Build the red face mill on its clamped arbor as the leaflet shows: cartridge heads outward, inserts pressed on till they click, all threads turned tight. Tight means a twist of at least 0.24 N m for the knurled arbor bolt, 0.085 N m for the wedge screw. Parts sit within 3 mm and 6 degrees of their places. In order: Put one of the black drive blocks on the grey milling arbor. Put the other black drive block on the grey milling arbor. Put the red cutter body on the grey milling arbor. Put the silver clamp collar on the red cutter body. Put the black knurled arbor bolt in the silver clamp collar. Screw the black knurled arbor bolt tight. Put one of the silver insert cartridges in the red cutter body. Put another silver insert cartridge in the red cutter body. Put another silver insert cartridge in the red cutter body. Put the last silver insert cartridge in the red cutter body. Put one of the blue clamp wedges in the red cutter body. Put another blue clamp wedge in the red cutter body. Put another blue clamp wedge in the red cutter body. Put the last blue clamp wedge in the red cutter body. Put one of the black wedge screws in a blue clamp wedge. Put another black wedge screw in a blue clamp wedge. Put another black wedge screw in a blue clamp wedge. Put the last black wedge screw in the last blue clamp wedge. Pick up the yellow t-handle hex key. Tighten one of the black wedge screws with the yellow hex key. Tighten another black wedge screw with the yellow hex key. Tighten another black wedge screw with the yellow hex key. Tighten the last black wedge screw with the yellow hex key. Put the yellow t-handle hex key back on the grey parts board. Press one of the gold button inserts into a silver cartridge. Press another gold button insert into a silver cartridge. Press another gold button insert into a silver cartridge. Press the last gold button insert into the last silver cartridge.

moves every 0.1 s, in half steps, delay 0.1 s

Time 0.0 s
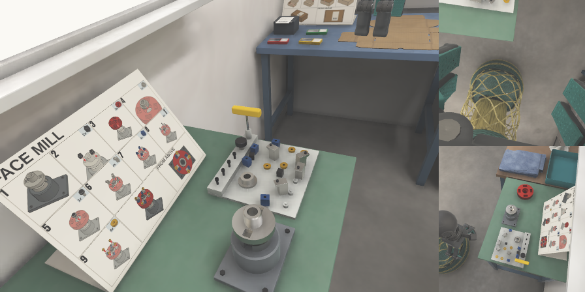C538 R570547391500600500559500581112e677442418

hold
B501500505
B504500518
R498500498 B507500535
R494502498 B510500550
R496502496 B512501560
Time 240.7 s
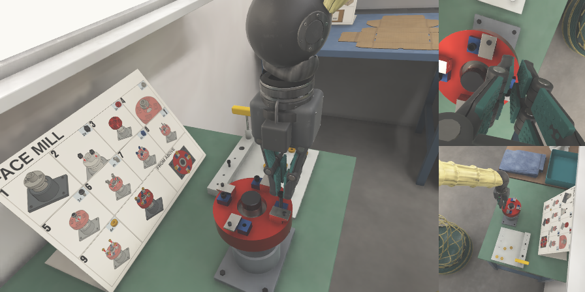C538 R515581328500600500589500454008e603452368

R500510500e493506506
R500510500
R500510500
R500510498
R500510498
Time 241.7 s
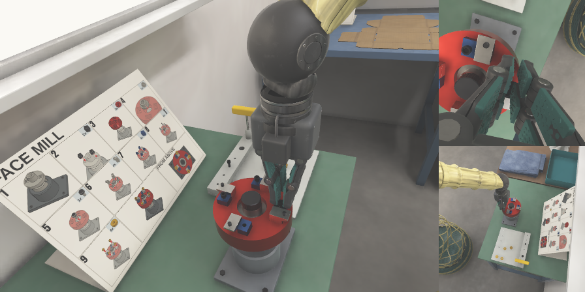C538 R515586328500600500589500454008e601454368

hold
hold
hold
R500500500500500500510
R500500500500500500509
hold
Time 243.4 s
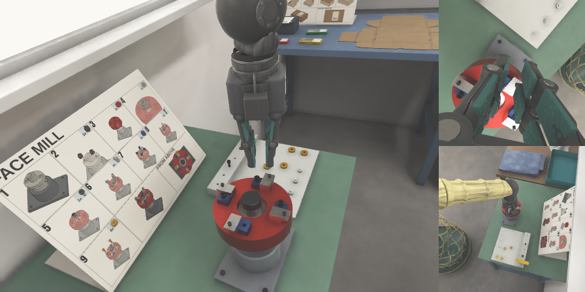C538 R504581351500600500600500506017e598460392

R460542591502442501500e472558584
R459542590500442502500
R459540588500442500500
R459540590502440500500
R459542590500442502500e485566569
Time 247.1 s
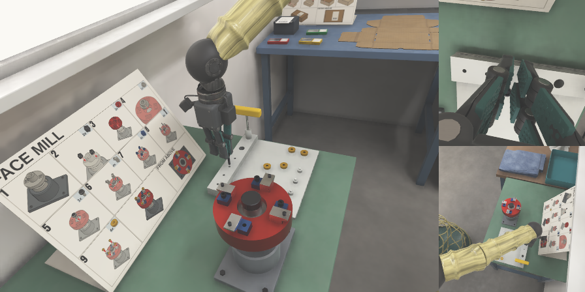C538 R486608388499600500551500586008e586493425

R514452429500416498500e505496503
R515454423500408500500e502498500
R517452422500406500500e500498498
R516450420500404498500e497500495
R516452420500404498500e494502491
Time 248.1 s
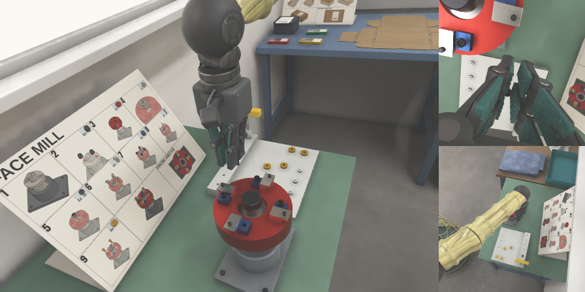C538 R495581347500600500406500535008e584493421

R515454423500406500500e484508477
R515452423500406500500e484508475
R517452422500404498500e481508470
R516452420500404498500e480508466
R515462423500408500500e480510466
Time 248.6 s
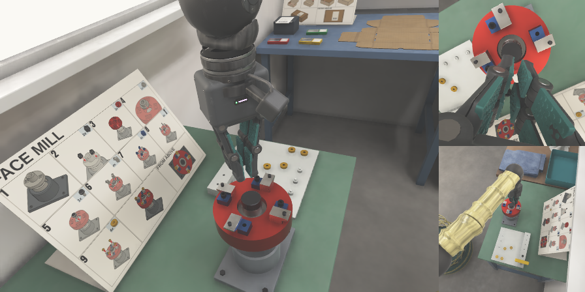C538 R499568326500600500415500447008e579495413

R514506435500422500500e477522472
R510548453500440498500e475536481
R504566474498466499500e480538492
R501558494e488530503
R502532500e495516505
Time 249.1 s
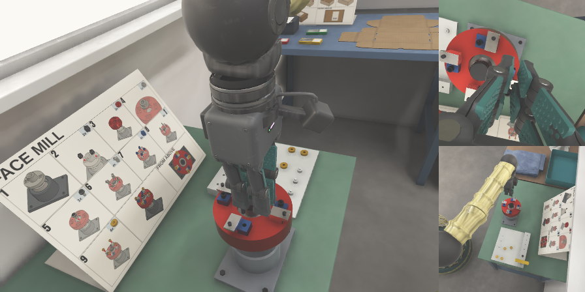C538 R502575313501600500455500411008e574502408

hold
hold
hold
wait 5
R500500500
R500502502
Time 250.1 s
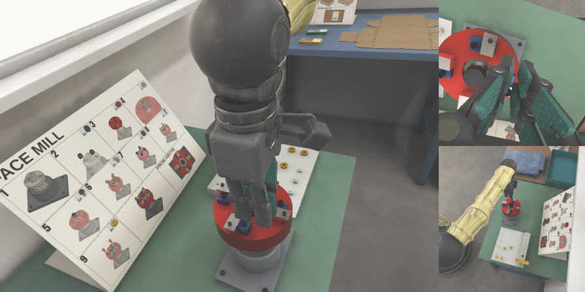C538 R502577313501600499454500411008e574503408

R500506502
R500508500
R500510500
R500510500
R500510500
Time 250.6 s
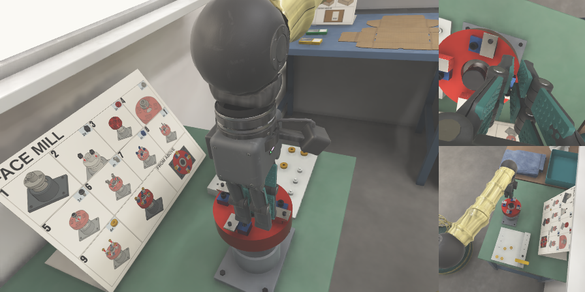C538 R502580313501600499454500411008e573504409

R500510500
R500510500
R500510500
R500510500
R502510500
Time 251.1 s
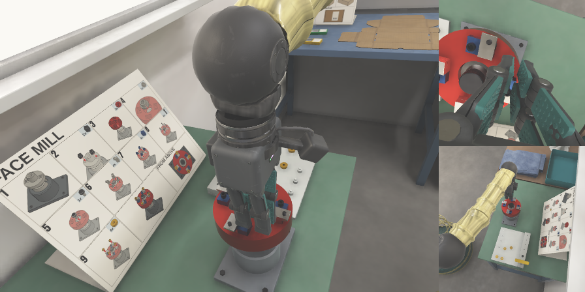C538 R502583313501600499454500411008e573505409

R501510498
R500510498
R500508500
R502510500e497510503
R500508500
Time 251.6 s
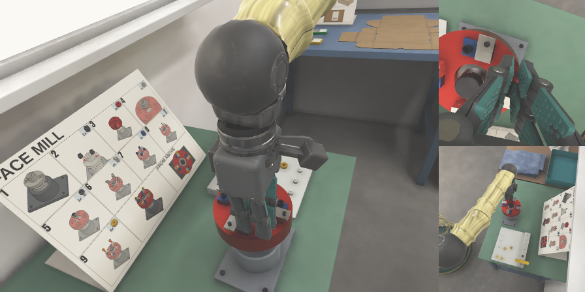C538 R502585313500600500454500411008e572506409

R500500500
hold
hold
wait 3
R500500500500500500510
R500500500500500500509
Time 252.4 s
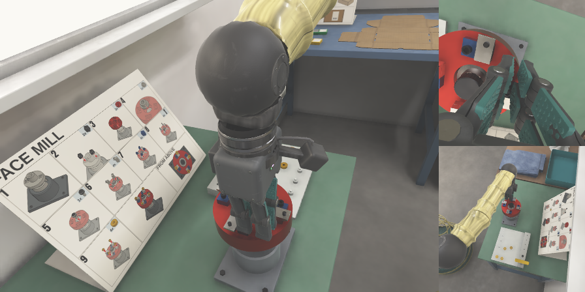C538 R502585313501600499454500411010e572506409

hold
hold
hold
hold
R501464504500502500500
R501434514500506500510
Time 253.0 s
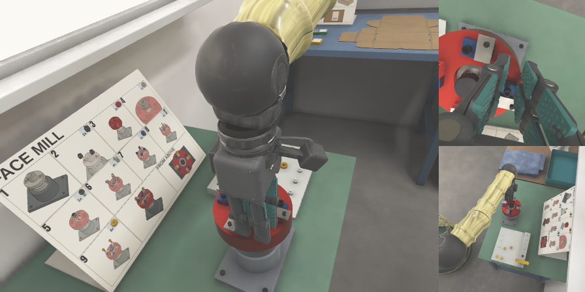C538 R501583313501600499454500411017e573505409

R504448552500522502500
R503484594500540500519e535482562
R502506615500548498500e538496575
R503514618500550500510e542494574
R506514614502550500500e543494570
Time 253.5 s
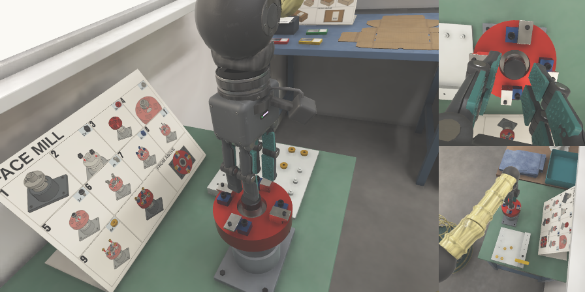C538 R502577334500600499429500429040e583499425

R505512612502550500509e542498566
R502514615500550500500e544498564
R502514615500550500510e545498559
R506512614502550500500e546500557
R505514612502550500510e545502553
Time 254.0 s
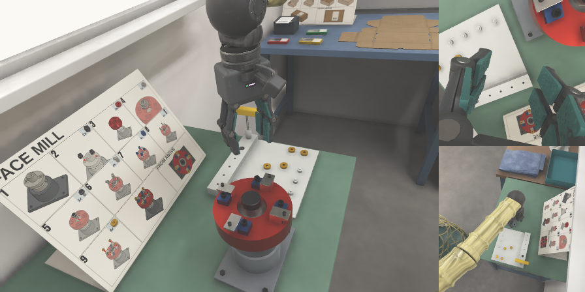C538 R503581366500600499405500470065e595499443

R503514612502548500500e544502549
R502514615502548500510e541504546
R502514615500550500500e541508546
R503514612500550500512e541506542
R505514612502548500500e537506537
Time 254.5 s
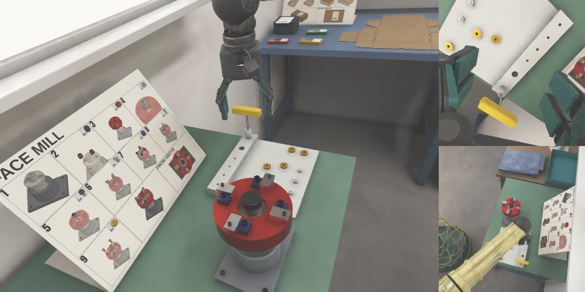C538 R503585397500600499401500517087e607500456

R505514601502544500500e532508532
R502526571502532500500
R500536535502516500500
R498526511
R500508500
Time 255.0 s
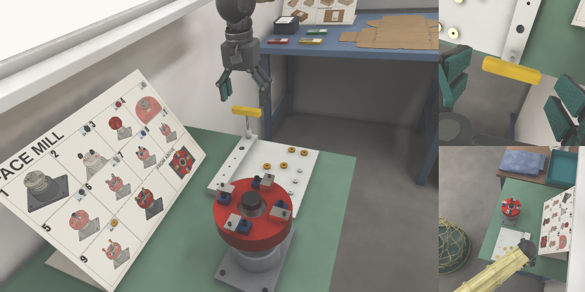C538 R504592417501600500411501545095e611503461

hold
R502498500500500500500
hold
R500500498
hold
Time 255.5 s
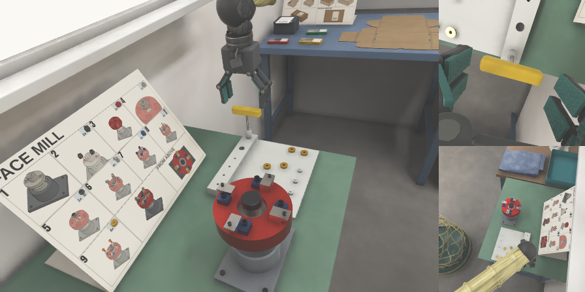C538 R504592417501600500411500545095e612503461

hold
hold
hold
R500516500
R500534500
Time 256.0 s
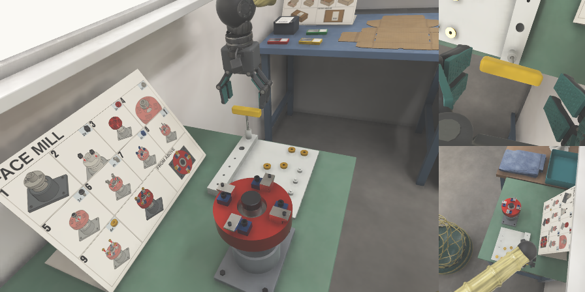C538 R504593417501600500411500545095e611504461

R500544500e493522504
R500542498e493522504
R500534498e495516503
R500524498
R500512500
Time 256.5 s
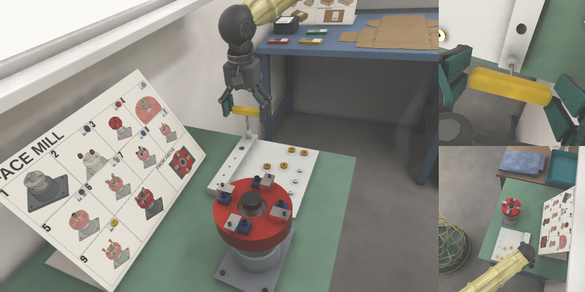C538 R504604417501600500411501545095e609508461

hold
hold
R501500498500500500460
R500500498500500500460
R500498498500500500460
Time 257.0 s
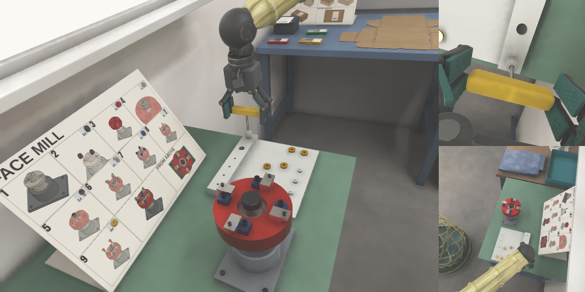C538 R504604417501600500411500545083e609508461

R500500500500500500460
R500500500500500500490
R500500500500500500490
R500500498500500500490
hold
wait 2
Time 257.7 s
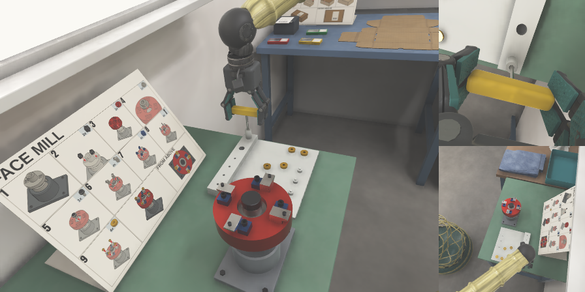C538 R504604417501600500411501545082e609508461

hold
R500466500
R500432500e516474500
R501406496500498502500e518466498
R501402485500490502500e515462492
R500412457500468500500e502466483
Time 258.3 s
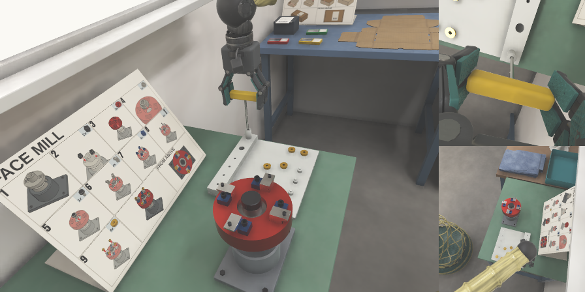C538 R504584415500600500408500539082e613501461

R499434426501446498500e486478476
R499452406501432498500e475486471
R501462399500424498500e470490470
R503468397500422500500e468494468
R501466397498422500500e468496466
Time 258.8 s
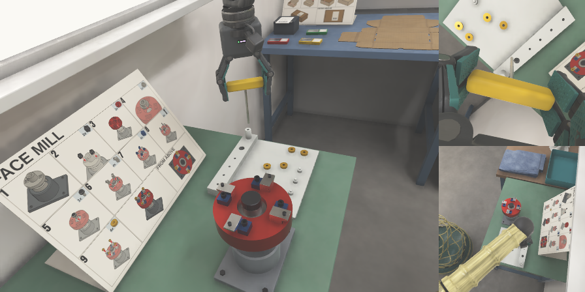C538 R504572389500600501404500472082e606497453

R500466395498422500500e465496463
R501466397500422500500e462496460
R501466397500422500500e461498458
R501466397500422498500e461500454
R501466397500422498500e460500452
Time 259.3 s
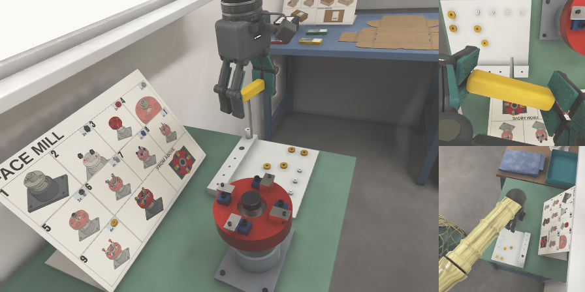C538 R505563360500600501449501414082e596496441

R501468399500424500500e462500451
R500472402498426500500e462502449
R500482410498430500500e464504451
R501508440500454500500e472512469
R502532473500480500500e483520490
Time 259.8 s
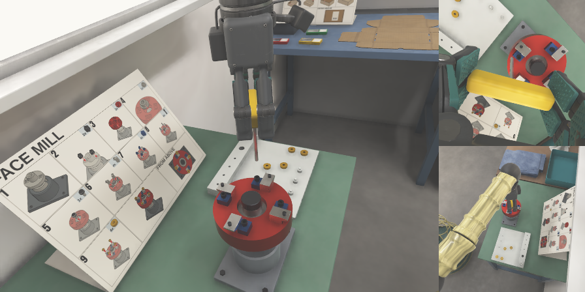C538 R505559339500600501503501400082e586497428

R501526494
R500508500498498500500
hold
hold
hold
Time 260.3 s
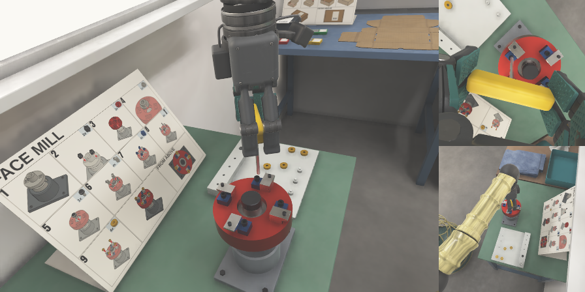C538 R505562338500600500506500400082e585499429

hold
hold
R500500498500486500500
R498502499502460500500
R496504499502442500500e490520502
